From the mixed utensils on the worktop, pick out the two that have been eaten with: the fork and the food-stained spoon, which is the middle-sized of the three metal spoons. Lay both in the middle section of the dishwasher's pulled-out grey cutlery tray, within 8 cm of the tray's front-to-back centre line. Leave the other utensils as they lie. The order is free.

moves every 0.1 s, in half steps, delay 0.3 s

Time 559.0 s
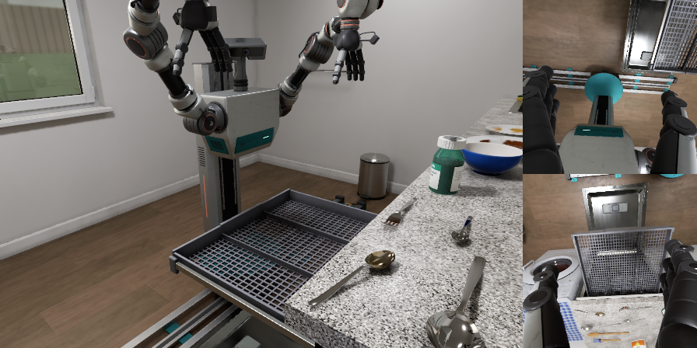C520 R464509466500600500563500577126t500425645i523574647m500574647r477574647e414489521 L572522540500600500437500423126t500576645i523426647m500426647r477426647e560498616

hold
B500498502
B500493509
B500486518
B500479526
B499472534
B498465542
B497459550
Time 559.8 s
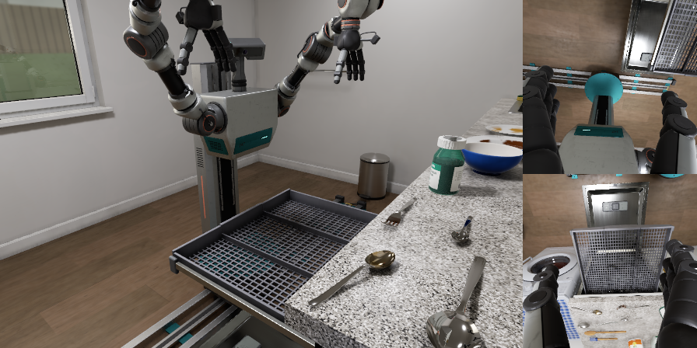C520 R468509463500600500560500580126t500425645i523574647m500574647r477574647e415489517 L573522541500600500440500420126t500576645i523426647m500426647r477426647e558498616

B494453556
B491447562
B489442567
B485439571
B480437574
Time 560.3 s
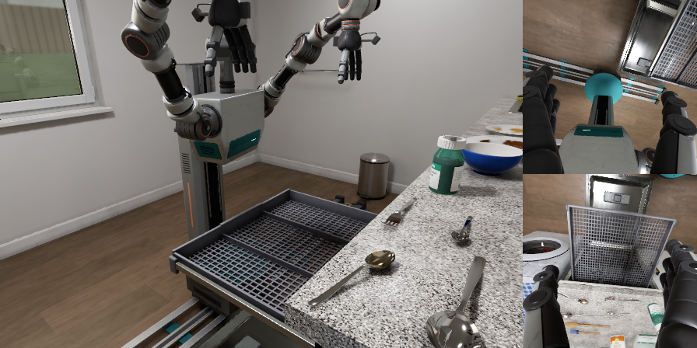C520 R484509449500600500545500589126t500425645i523574647m500574647r477574647e422489495 L573523545500600500455500411126t500576645i523426647m500426647r477426647e547498617

B476436576
B472436577
B468438578
B464440577
B462444575
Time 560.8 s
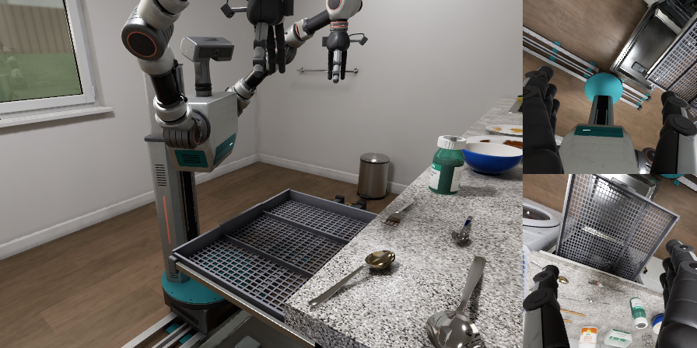C520 R505509437500600500519500598126t500425645i523574647m500574647r477574647e434489464 L564522554500600500481500402126t500576645i523426647m500426647r477426647e521498615

B461449572
B461454568
B462460564
B464466558
B467472552
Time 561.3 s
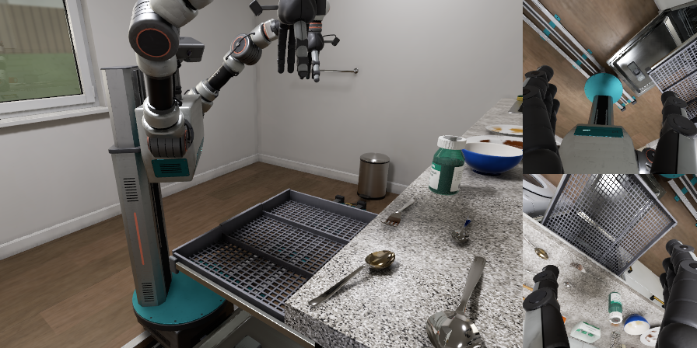C520 R520509436500600500490500599126t500425645i523574647m500574647r477574647e445489441 L544522565500600500510500400126t500576645i523426647m500426647r477426647e486498611

B470477545
B475482537
B480487529
B486491521
B492495513
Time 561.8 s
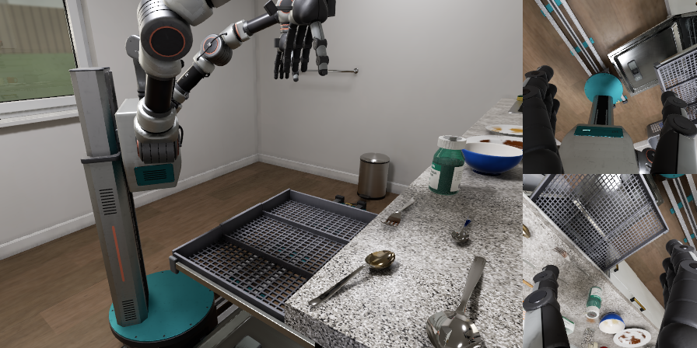C520 R526509443500600500470500595126t500425645i523574647m500574647r477574647e453489432 L524522574500600500530500405126t500576645i523426647m500426647r477426647e456498606

hold
hold
hold
hold
hold
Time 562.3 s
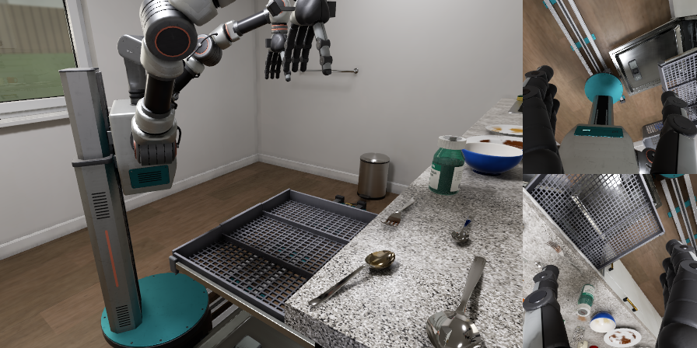C520 R528509446500600500465500594126t500425645i523574647m500574647r477574647e455489430 L518522576500600500535500406126t500576645i523426647m500426647r477426647e446498604

hold
hold
hold
Ri500503499r500503499
Ri500512495r500512495
Ri500518491r500518491
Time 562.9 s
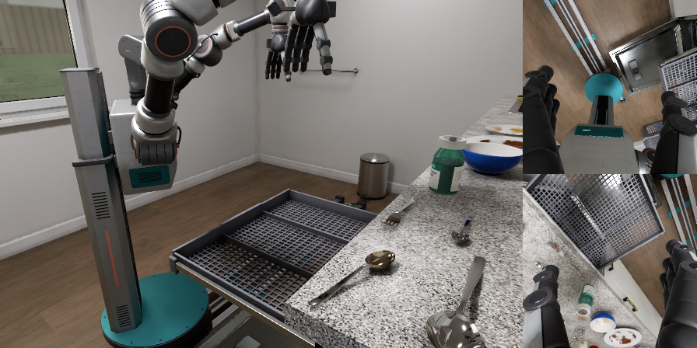C520 R528509446500600500465500594126t500425645i523574647m500574647r477574647e455489430 L518522576500600500535500406126t500576645i523426647m500426647r477426647e446498604

Ri500518490r500518490
Ri500518487r500518487
Ri500513490r500513490
Ri500507494r500507494
Ri500504496r500504496
Rt500501500m500499500
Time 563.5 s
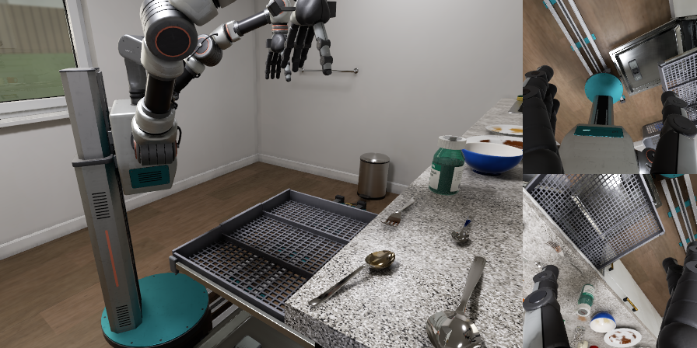C520 R528509446500600500465500594126t500424645i523594636m500574647r477594636e455489430 L518522576500600500535500406126t500576645i523426647m500426647r477426647e446498604

R508512494500498500500t500507500m500494500
R517528483500494503500t500512500m500488500
R528546471500488503500t500511500m500489500
R537562464500486503500t500510499m500490499
R542572457501482504500t500508499m500489499
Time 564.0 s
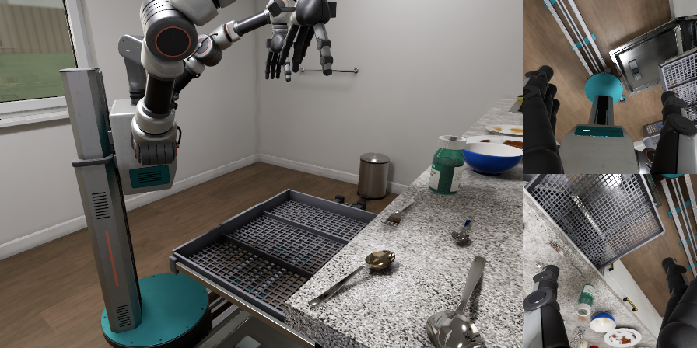C520 R528510445500600500464500593126t500426645i523602629m500572647r477602629e455489430 L518522577500600500535500406126t500576645i523426647m500426647r477426647e446498604

R547580453499480506500t500506500m500489500
R550584451499480506500t500506500m500488500
R550584451498480504500t500506500m500487496
R550584451498478504500t500508500m500488493
R550584451498478504500t500509500m500488487
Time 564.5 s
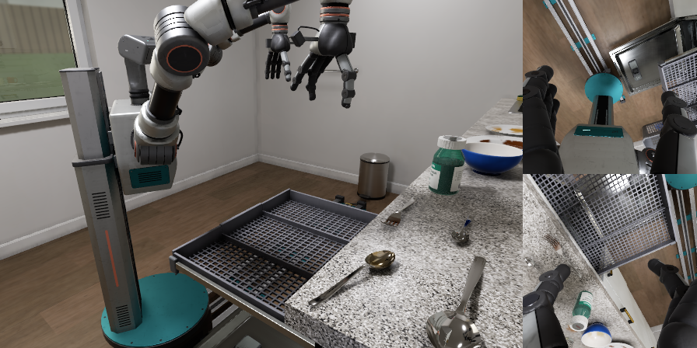C520 R538527435496600500451498587095t500441645i523603629m500554646r477603629e463497425 L518522576500600500535500406126t500576645i523426647m500426647r477426647e446498604

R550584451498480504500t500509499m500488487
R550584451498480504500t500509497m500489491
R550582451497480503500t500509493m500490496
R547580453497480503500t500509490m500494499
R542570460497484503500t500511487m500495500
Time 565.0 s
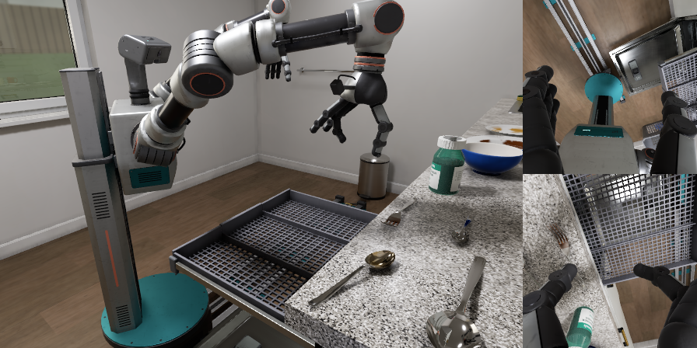C520 R552550422491600498435496576066t500450645i523603629m500533635r477603629e476508423 L518522576500600500535500406126t500576645i523426647m500426647r477426647e446498604

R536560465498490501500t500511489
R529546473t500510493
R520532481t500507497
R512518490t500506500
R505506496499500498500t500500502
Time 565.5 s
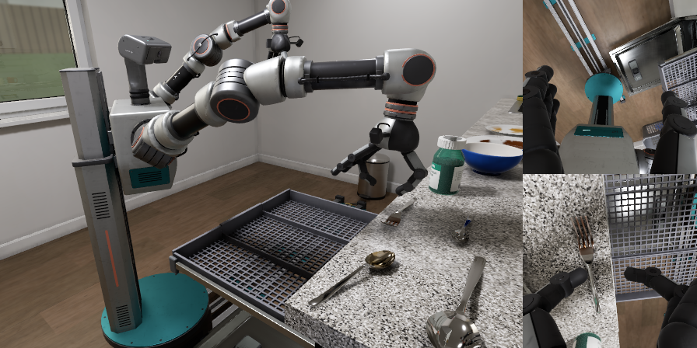C520 R564571410488599495424494565039t500466632i523603629m500523631r477603629e489521425 L518522576500600500535500406126t500576645i523426647m500426647r477426647e446498604

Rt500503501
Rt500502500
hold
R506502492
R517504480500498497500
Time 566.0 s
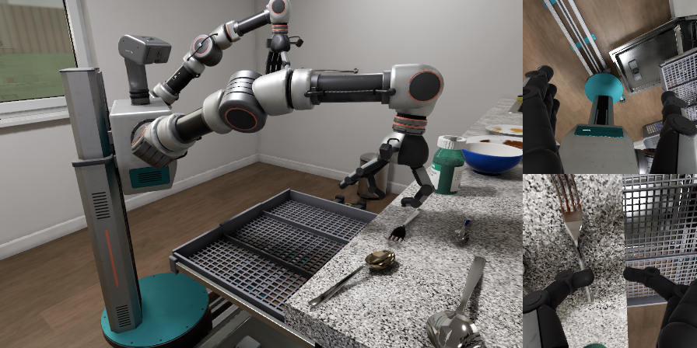C520 R567575407488599494424495564032t500473630i523603629m500523631r477603629e493526426 L518522576500600500535500406126t500576645i523426647m500426647r477426647e446498604

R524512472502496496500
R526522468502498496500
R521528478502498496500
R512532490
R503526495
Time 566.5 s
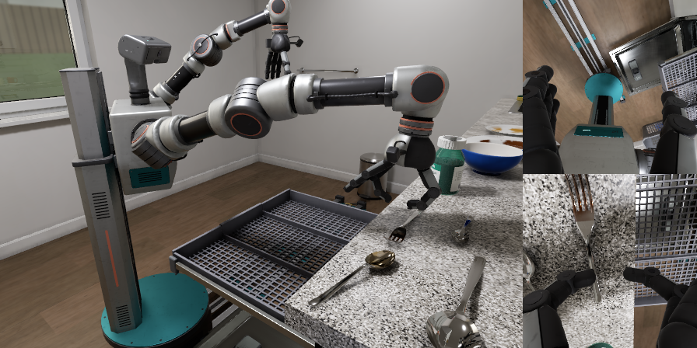C520 R570576403490599495423495563030t500475629i523603629m500523631r477603629e496531428 L518522577500600500535500406126t500576645i523426647m500426647r477426647e446498604

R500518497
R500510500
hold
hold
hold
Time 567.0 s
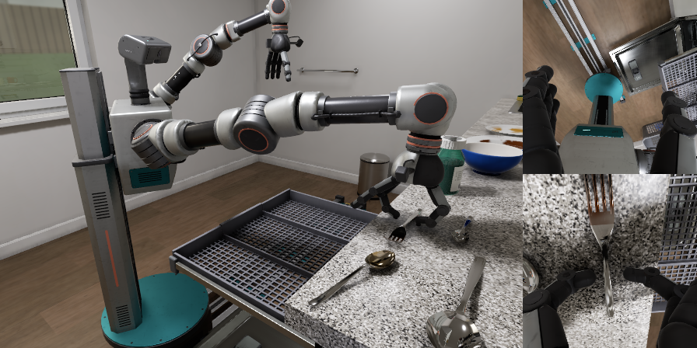C520 R573583400492600496422496563030t500475629i523603629m500523631r477603629e500538429 L518522576500600500535500406126t500576645i523426647m500426647r477426647e446498604

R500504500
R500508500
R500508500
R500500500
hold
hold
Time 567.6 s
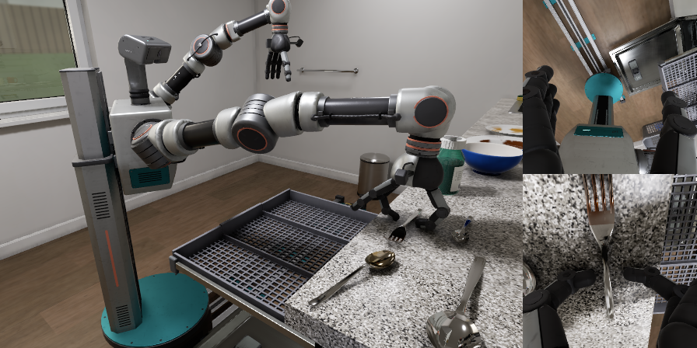C520 R573585400492600495422497563030t500475629i523603629m500523631r477603629e499538428 L518522576500600500535500406126t500576645i523426647m500426647r477426647e446498604

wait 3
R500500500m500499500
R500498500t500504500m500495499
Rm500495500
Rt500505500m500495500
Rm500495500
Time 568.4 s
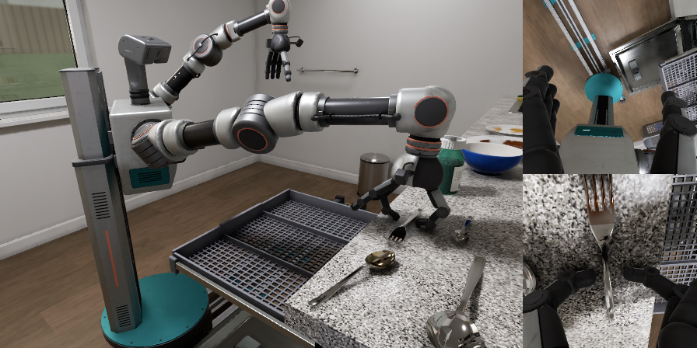C520 R573584400492600496422496563029t500475629i523603629m500522631r477603629e499538428 L518522576500600500535500406126t500576645i523426647m500426647r477426647e446498604

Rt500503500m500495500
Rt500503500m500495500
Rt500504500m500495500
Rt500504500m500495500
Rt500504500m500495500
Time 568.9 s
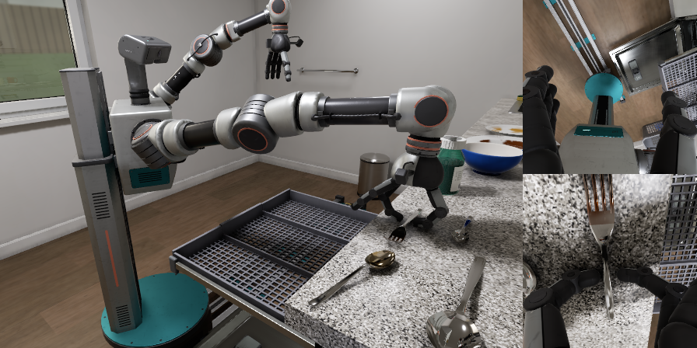C520 R573584400492600496422496563017t500480629i523603629m500515631r477603629e499538428 L518522576500600500535500406126t500576645i523426647m500426647r477426647e446498604

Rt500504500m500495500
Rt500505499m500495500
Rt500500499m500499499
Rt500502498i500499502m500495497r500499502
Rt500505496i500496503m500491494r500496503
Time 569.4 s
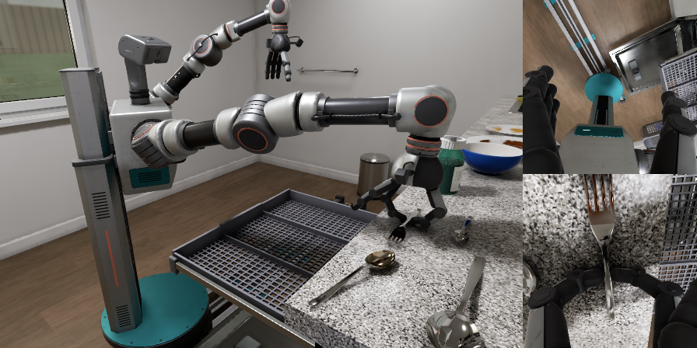C520 R573584400492600496422496563005t500485630i523603629m500508631r477603629e499538428 L518522576500600500535500406126t500576645i523426647m500426647r477426647e446498604

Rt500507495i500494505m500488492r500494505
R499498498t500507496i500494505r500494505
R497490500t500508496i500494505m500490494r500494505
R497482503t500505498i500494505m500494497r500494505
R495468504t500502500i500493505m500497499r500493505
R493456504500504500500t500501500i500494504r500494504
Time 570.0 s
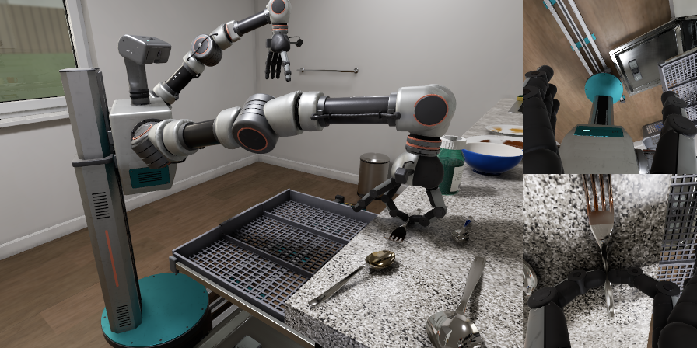C520 R573584400492600496422496563000t500487627i523597633m500505629r477597633e499538428 L518522577500600500535500406126t500576645i523426647m500426647r477426647e446498604

R487450506500512500500i500497502r500497502
R481450511500520500500
R468456518500528503500i500502499r500502499
R457466523500534503500
R449480527501536502500
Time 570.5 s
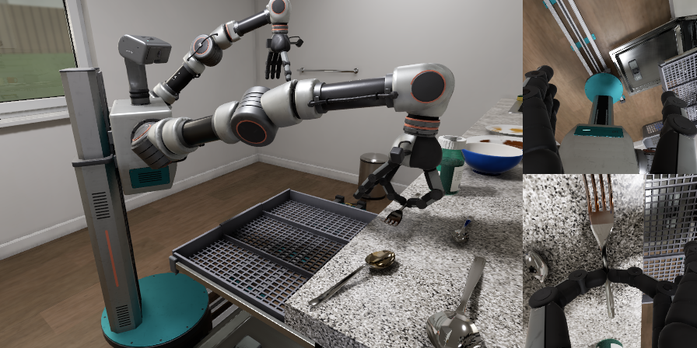C520 R571573401492600496426496567000t500487628i523589639m500505630r477589639e498534429 L518522576500600500535500406126t500576645i523426647m500426647r477426647e446498604

R443492529501536502500
R443500529503536503500i500501499r500501499
R445502530503536503500
R443504532503536503500
R442504530503538503500
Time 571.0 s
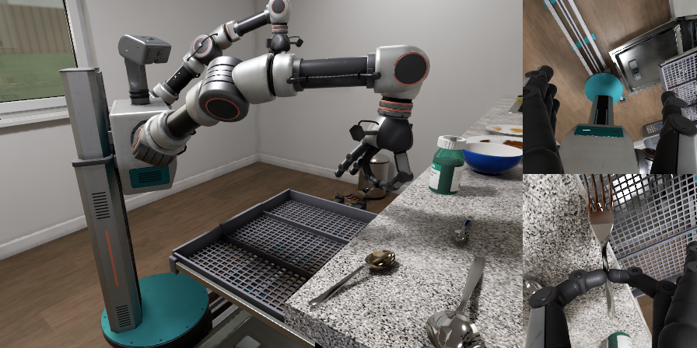C520 R558567408490599499451496587000t500487628i523592638m500505630r477592638e483519421 L518522576500600500535500406126t500576645i523426647m500426647r477426647e446499604

R441502529503538503500
R443504529503536503500
R445506530503536503500e448504468
R443510529503538503500
R446518526503538503500
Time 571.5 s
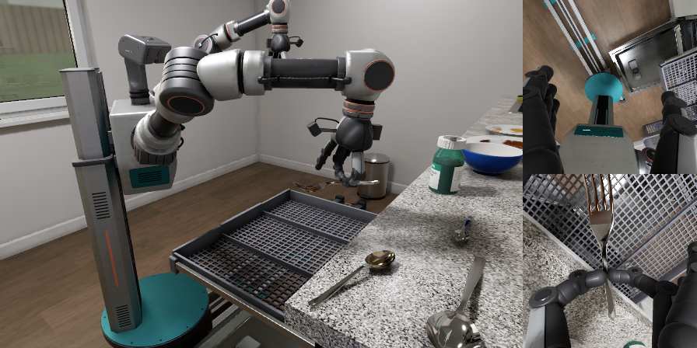C520 R542568416489599504484494599000t500487628i523592637m500505630r477592637e467514411 L518522576500600500535500406126t500576645i523426647m500426647r477426647e446499604

R451528525504536502500
R457540523504536502500
R463548518501536502500
R473554512501538502500
R484558508503538500500
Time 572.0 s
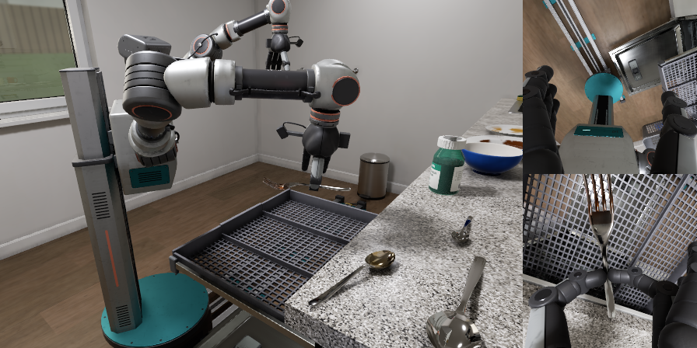C520 R528574424491599510519492598000t500487628i523592637m500505630r477592637e452516403 L518522576500600500535500406126t500576645i523426647m500426647r477426647e446498604

R491564505503536500500
R496566501503534500500
R499574498503530500500
R500582500503524500500
R500584500500512500500
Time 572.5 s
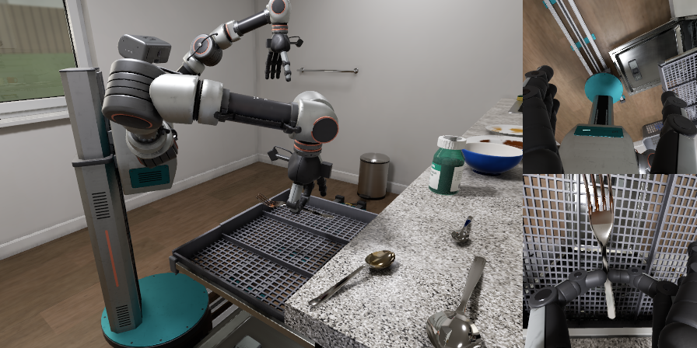C520 R522590427494599514552491585000t500487628i523592637m500505630r477592637e446518399 L518522576500600500535500406126t500576645i523426647m500426647r477426647e446498604

R500578500
R500566500
R500552500
R500538500
R500526500
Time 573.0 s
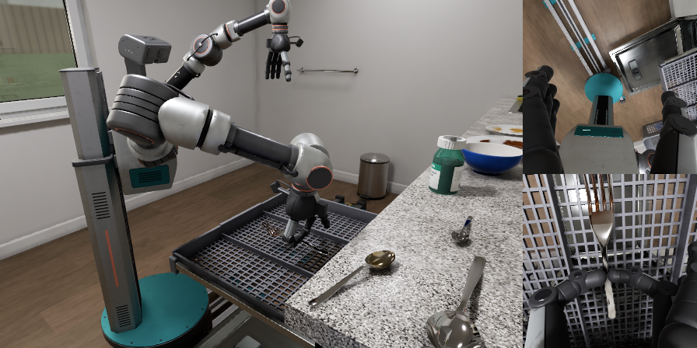C520 R522611427496599516563490577000t500487628i523592637m500505630r477592637e449525396 L518522576500600500535500406126t500576645i523426647m500426647r477426647e446498604

R500512500
R500502500
hold
hold
Rt500501500m500498499
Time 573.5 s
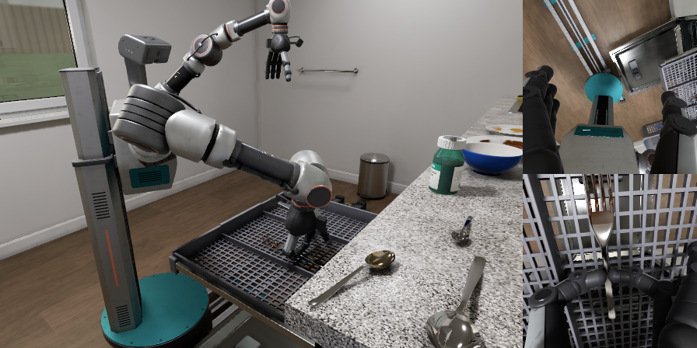C520 R522619427496599516563490577000t500487628i523592637m500505630r477592637e451529395 L518522576500600500535500406126t500576645i523426647m500426647r477426647e446498604

R500498500t500500499m500499500
Rt500499500m500501500
R500494500t500498500m500502500
R500486497t500497500m500503500
R500474497t500496500m500504500
R499458496t500492500i500504497m500511500r500504497e486488502
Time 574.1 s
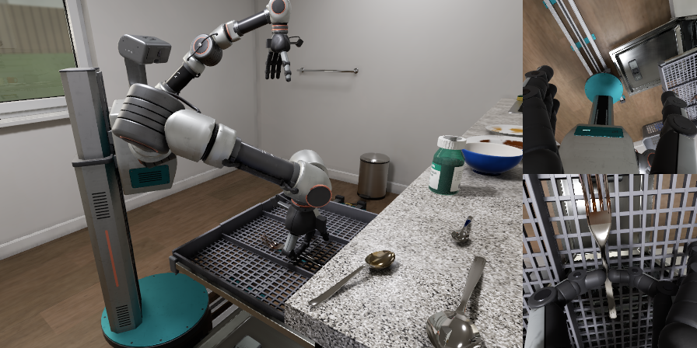C520 R522619427496599516563490577001t500486628i523592637m500506630r477592637e451529396 L518522576500600500535500406126t500576645i523426647m500426647r477426647e446498604

R499442493t500488502i500507495m500515501r500507495
R501424492499492498500t500492501i500508494m500513500r500508494
R501412492497480497500i500506495m500508500r500506495
R501406489496472495500t500499500i500503497r500503497
R500406484495466494500i500502498r500502498
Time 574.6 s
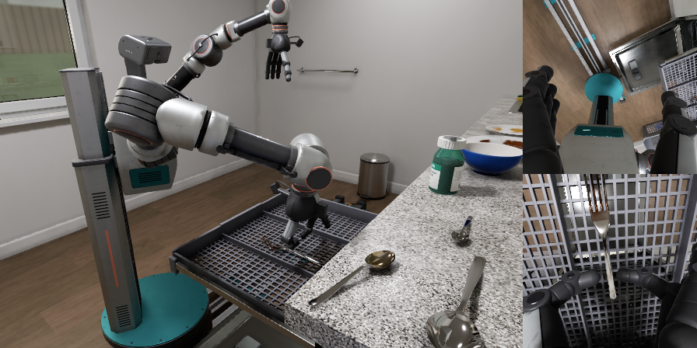C520 R522608425497599516563490577022t500478629i523597634m500518631r477597634e448525396 L518522576500600500535500406126t500576645i523426647m500426647r477426647e446499604

R501410476495464494500
R501414463495464494500
R501424448495464494500i500501499r500501499
R502436433496464493500
R502454421496464493500
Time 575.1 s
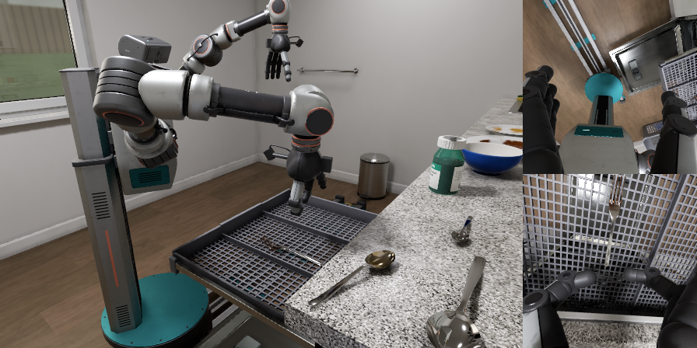C520 R522582420499599511537490592030t500475629i523602630m500523630r477602630e442517399 L518522576500600500535500406126t500576645i523426647m500426647r477426647e446499604

R502474412496464493500
R503490407497464490500
R503502404497464490500
R502508402498464491500
R502510402498466491500
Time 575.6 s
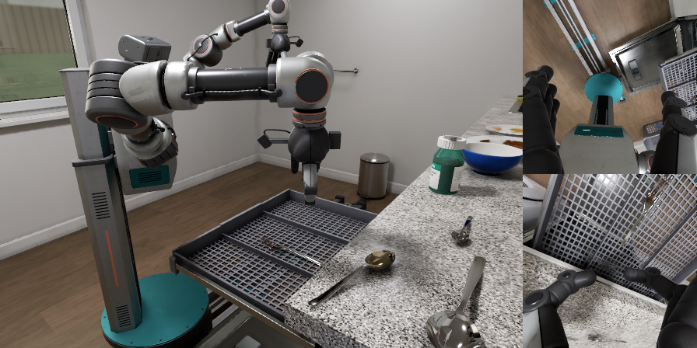C520 R523569400503600508502491600030t500475629i523603629m500523630r477603629e439518397 L518522576500600500535500406126t500576645i523426647m500426647r477426647e446499604

R503512404498466491500
R503510404498464491500
R503510404499464493500
R503512409499466493500
R504510421499472493500
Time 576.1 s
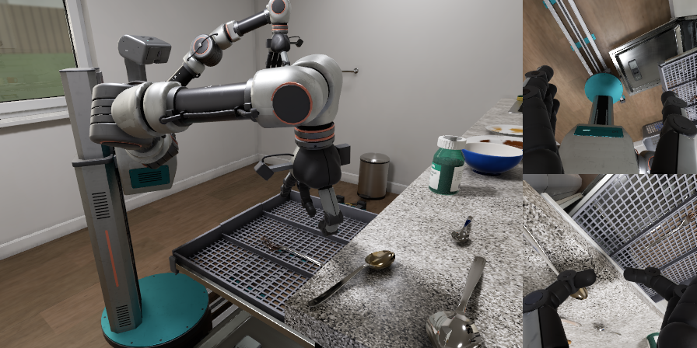C520 R524570373509599511468493595030t500475629i523603629m500523630r477603629e440527394 L518522576500600500535500406126t500576645i523426647m500426647r477426647e446499604

R503508435501478494500
R502508449499484496500
R503506463497490497500
R502504480499494498500
hold
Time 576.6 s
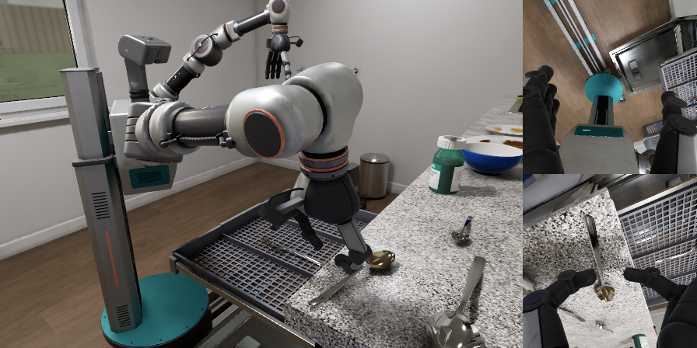C520 R524572352512598516444494582030t500475629i523603629m500523630r477603629e453535394 L518522576500600500535500406126t500576645i523426647m500426647r477426647e446498604

R502500499
hold
hold
R512508508498502501500
R523516518
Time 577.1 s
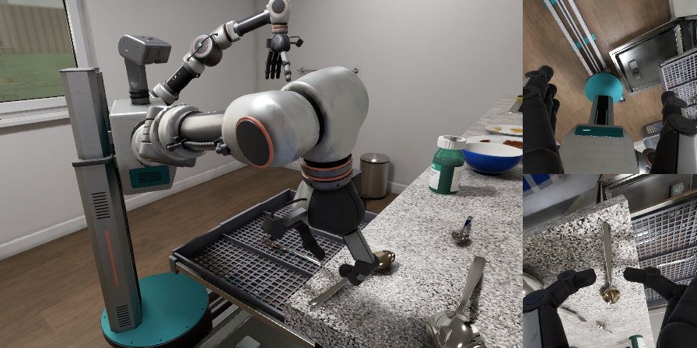C520 R525573348513598516440495580030t500475629i523603629m500523630r477603629e460537396 L518522576500600500535500406126t500576645i523426647m500426647r477426647e446499604

R527526520500502500500
R524536519
R516540513
R507534505
R503526500
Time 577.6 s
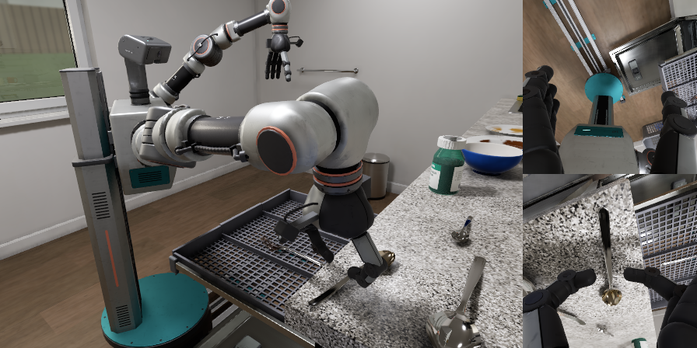C520 R529577352512598515442495581030t500475629i523603629m500523630r477603629e460537396 L518522577500600500535500406126t500576645i523426647m500426647r477426647e446499604

R500518500
hold
hold
hold
R500500500t500503500m500497500
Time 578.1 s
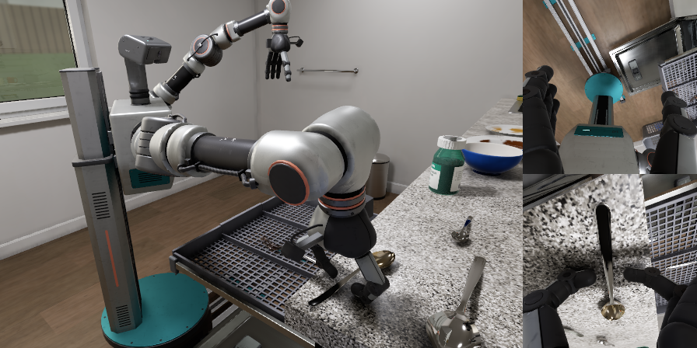C520 R531584353513598515441495581030t500475629i523603629m500523630r477603629e458541394 L518522576500600500535500406126t500576645i523426647m500426647r477426647e446499604

R500496500t500505500m500495500
hold
Rt500504500m500495500
Rt500503500m500495500
Rt500503500m500495500
Rt500503499m500495500
Rt500504499m500495500
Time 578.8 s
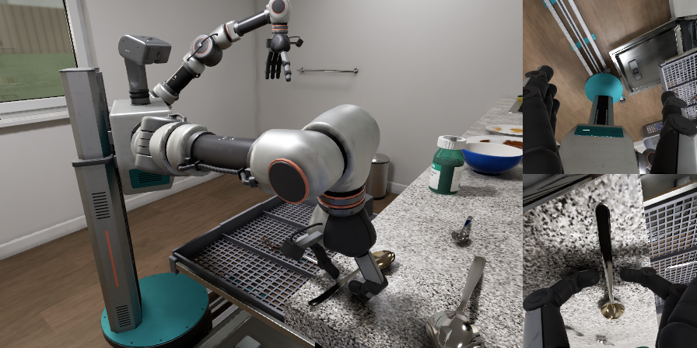C520 R531584353513598515441495581021t500480629i523603629m500518630r477603629e458541394 L518522576500600500535500406126t500576645i523426647m500426647r477426647e446499604

Rm500495500
Rt500504500m500495500
Rt500504500m500495500
Rt500504500m500495500
Rt500500499m500498499
